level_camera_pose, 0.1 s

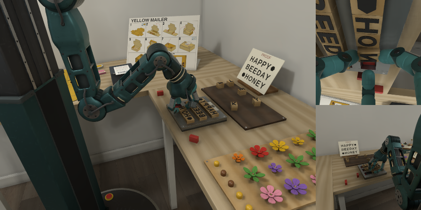R 50 422 733, -1 91 42, -97 -11 20, 27, tips 0 -23 153, 21 12 152, -15 9 150. Base. Camera 1317, -4 49 87, 100 9 0
R512606433499591542403489520027t500500500i500500500m500500500 B500500500

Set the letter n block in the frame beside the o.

R513607433490591539404480521012t500503499i496499499
